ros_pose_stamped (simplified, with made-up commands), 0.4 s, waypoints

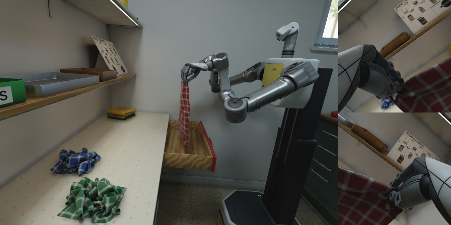R 651 -211 1210, 47 2 -88, 88 4 47, 0, tips 19 51 132, 26 62 137, 5 57 136, -11 51 131. L 649 51 1210, 47 -2 -88, -88 2 -47, 0, tips 17 -44 134, 26 -53 135, 9 -58 136, -11 -51 132. Base. Camera 715 1199 1313, 2 -97 -26, -100 -4 7
right_pose: {position: {x: 0.6506, y: -0.2113, z: 1.2096}, orientation: {x: 0.669, y: 0.702, z: 0.177, w: 0.168}}
right_gripper: {position: 0.0000}
right_thumb: {thumb_x: 0.0189, thumb_y: 0.0514, thumb_z: 0.1316}
right_index: {index_x: 0.0264, index_y: 0.0624, index_z: 0.1370}
right_middle: {middle_x: 0.0048, middle_y: 0.0570, middle_z: 0.1356}
right_ring: {ring_x: -0.0112, ring_y: 0.0513, ring_z: 0.1314}
left_pose: {position: {x: 0.6489, y: 0.0513, z: 1.2098}, orientation: {x: -0.677, y: 0.695, z: -0.175, w: 0.167}}
left_gripper: {position: 0.0000}
left_thumb: {thumb_x: 0.0174, thumb_y: -0.0437, thumb_z: 0.1343}
left_index: {index_x: 0.0260, index_y: -0.0532, index_z: 0.1352}
left_middle: {middle_x: 0.0093, middle_y: -0.0580, middle_z: 0.1358}
left_ring: {ring_x: -0.0114, ring_y: -0.0514, ring_z: 0.1316}
base: {forward: 0.0000, left: 0.0000, turn_left: 0.000}

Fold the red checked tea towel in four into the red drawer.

right_pose: {position: {x: 0.6536, y: -0.2114, z: 1.2077}, orientation: {x: 0.669, y: 0.702, z: 0.176, w: 0.167}}
right_thumb: {thumb_x: 0.0219, thumb_y: 0.0802, thumb_z: 0.1155}
right_index: {index_x: 0.0201, index_y: 0.0347, index_z: 0.1241}
right_middle: {middle_x: 0.0060, middle_y: 0.0455, middle_z: 0.1294}
right_ring: {ring_x: -0.0113, ring_y: 0.0517, ring_z: 0.1314}
left_pose: {position: {x: 0.6518, y: 0.0512, z: 1.2081}, orientation: {x: -0.677, y: 0.696, z: -0.174, w: 0.167}}
left_thumb: {thumb_x: 0.0230, thumb_y: -0.0824, thumb_z: 0.1128}
left_index: {index_x: 0.0190, index_y: -0.0327, index_z: 0.1244}
left_middle: {middle_x: 0.0059, middle_y: -0.0439, middle_z: 0.1287}
left_ring: {ring_x: -0.0115, ring_y: -0.0513, ring_z: 0.1316}
base: {forward: -0.0004, left: 0.0000, turn_left: 0.000}
